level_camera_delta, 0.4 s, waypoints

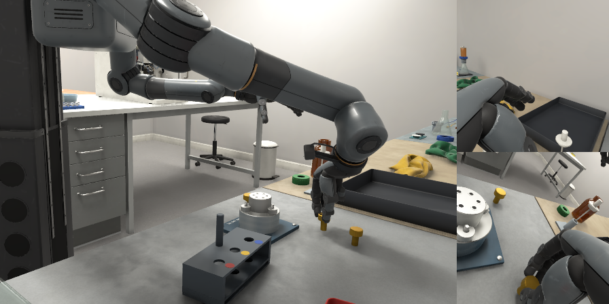R 212 291 768, 0 100 0, -6 0 100, 15, tips 17 32 122, 25 63 124, 6 64 124, -13 40 64. L 163 122 1129, 45 64 -62, -89 32 -32, 96, tips 17 13 122, 29 -106 123, 6 -107 125, -18 -107 121. Base. Camera 337, 1 21 98, 100 -4 0

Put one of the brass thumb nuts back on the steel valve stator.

R494422499499439500486t502516495i499491497m500491497r500500495 L500500500 B500500500
